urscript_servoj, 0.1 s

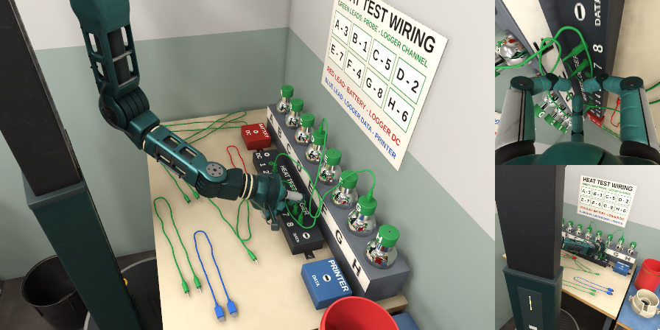R joints 62 -10 82 87 -33 121, 379 -229 102, 71 8 -70, -47 79 -39, 20, tips 0 -19 137, 16 9 136, -16 9 136. Torso joints 837. Base. Camera -55 -745 797, 39 65 -65, 86 -51 1
servoj([1.0809, -0.1668, 1.4276, 1.5212, -0.5704, 2.1108])
rq_move(220)
set_thumb([0.000, -0.019, 0.137])
set_index([0.016, 0.009, 0.136])
set_middle([-0.016, 0.009, 0.136])
set_torso([0.837])
set_base([0.000, 0.000, 0.0000])

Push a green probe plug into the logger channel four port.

servoj([1.1206, -0.2455, 1.5933, 1.3930, -0.7355, 2.0447])
set_thumb([0.000, -0.020, 0.137])
